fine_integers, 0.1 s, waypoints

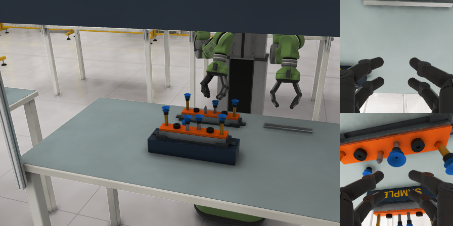R 484 -41 134, 45 -6 -89, 15 99 0, 38, tips 18 -27 147, 18 27 146, -18 27 147, -18 -27 146. L 541 260 148, 42 0 -91, 0 100 0, 40, tips 19 28 147, 18 -28 146, -18 -28 146, -18 28 146. Base. Camera 1905 266 726, -85 -31 -42, -33 94 -3
48430,-4139,13404,2016,26623,-415,3823,1845,-2703,14652,1842,2720,14648,-1842,2745,14657,-1842,-2678,14600,54137,25985,14797,-33,27053,26,4001,1882,2786,14695,1842,-2815,14631,-1842,-2825,14627,-1842,2816,14642,0,0,0

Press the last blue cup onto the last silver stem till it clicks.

56352,-5638,13404,2969,26635,-713,3819,1847,-2787,14653,1842,2721,14649,-1842,2783,14651,-1842,-2678,14701,54239,26001,14726,63,27039,-46,4040,1886,2785,14700,1842,-2863,14651,-1842,-2807,14628,-1842,2797,14643,4,-9,0
